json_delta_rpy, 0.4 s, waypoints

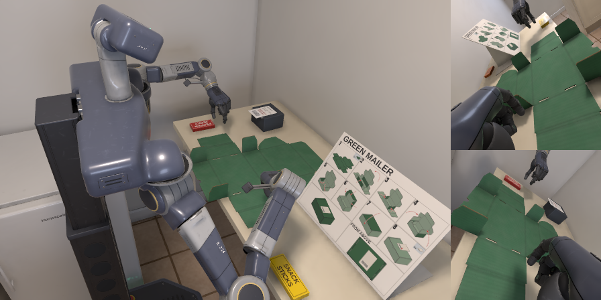R 419 -107 103, 5 17 -98, 28 94 18, 43, tips 15 7 119, 15 86 120, 6 44 74, -10 40 66, -21 39 60. L 459 397 105, 4 -17 -98, -22 96 -17, 43, tips 15 -7 120, 15 -86 120, 6 -44 74, -10 -40 66, -21 -39 60. Base. Camera -25 -803 881, 32 74 -59, 92 -38 2

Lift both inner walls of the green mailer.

{"right": {"position": {"x": -0.1, "y": 0.9, "z": -27.2}, "thumb": {"thumb_x": 0.2, "thumb_y": 0.2, "thumb_z": 0.0}, "index": {"index_x": -0.1, "index_y": 0.2, "index_z": 0.0}, "middle": {"middle_x": 0.0, "middle_y": 0.0, "middle_z": 0.1}, "ring": {"ring_x": 0.0, "ring_y": 0.1, "ring_z": 0.0}, "little": {"little_x": 0.3, "little_y": -0.1, "little_z": 0.0}}, "left": {"position": {"x": 0.6, "y": 1.0, "z": -27.6}, "thumb": {"thumb_x": 0.1, "thumb_y": 0.1, "thumb_z": 0.0}, "index": {"index_x": -0.1, "index_y": -0.2, "index_z": 0.0}, "middle": {"middle_x": 0.0, "middle_y": 0.0, "middle_z": 0.1}, "ring": {"ring_x": -0.1, "ring_y": -0.1, "ring_z": -0.5}, "little": {"little_x": -0.1, "little_y": -0.5, "little_z": 0.1}}, "base": {"forward": -0.1, "left": 0.0, "turn_left": 0.0}}
